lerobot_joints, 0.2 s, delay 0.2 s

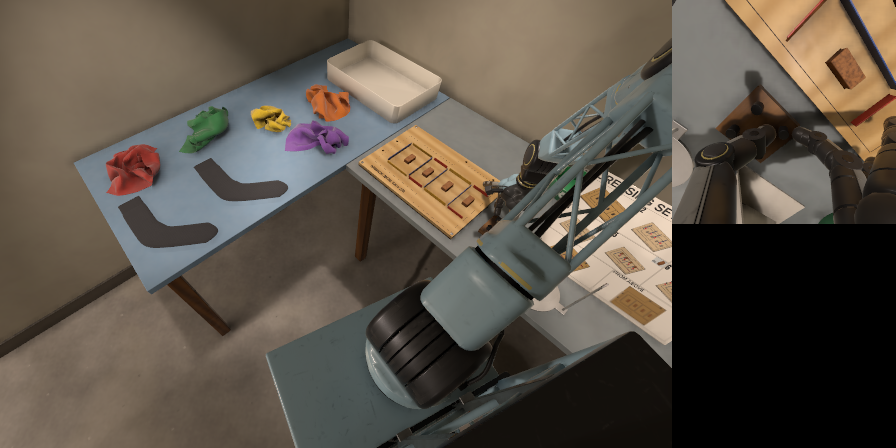R joints 80 50 18 108 -31 26 -10, 332 -575 44, 3 -2 -100, 87 -50 3, 21, tips 0 -23 175, 30 125 157, 0 21 178, -30 122 160. Torso joints 582. Base. Head -25 56. Camera 4 173 921, 50 -23 -83, -42 -91 0
{"j1.pos": 79.6, "j2.pos": 49.9, "j3.pos": 18.4, "j4.pos": 107.7, "j5.pos": -30.7, "j6.pos": 25.6, "j7.pos": -9.6, "grip.pos": 14, "thumb_x.pos": 0.0, "thumb_y.pos": -23.1, "thumb_z.pos": 175.3, "index_x.pos": 30.3, "index_y.pos": 124.5, "index_z.pos": 157.0, "middle_x.pos": 0.0, "middle_y.pos": 21.4, "middle_z.pos": 177.9, "ring_x.pos": -30.3, "ring_y.pos": 121.7, "ring_z.pos": 159.7, "t1.pos": 582.3, "forward.pos": 0.0, "left.pos": 0.0, "turn_left.pos": 0.0, "pan.pos": -25.0, "tilt.pos": 56.3}

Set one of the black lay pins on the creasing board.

{"j1.pos": 79.6, "j2.pos": 50.0, "j3.pos": 18.3, "j4.pos": 107.7, "j5.pos": -30.8, "j6.pos": 25.1, "j7.pos": -9.6, "grip.pos": 0, "thumb_x.pos": 0.0, "thumb_y.pos": -17.7, "thumb_z.pos": 175.4, "index_x.pos": 30.3, "index_y.pos": 125.2, "index_z.pos": 157.0, "middle_x.pos": 0.0, "middle_y.pos": 13.2, "middle_z.pos": 178.0, "ring_x.pos": -30.3, "ring_y.pos": 125.3, "ring_z.pos": 156.1, "t1.pos": 582.0, "forward.pos": 0.0, "left.pos": 0.0, "turn_left.pos": 0.0, "pan.pos": -25.0, "tilt.pos": 56.3}
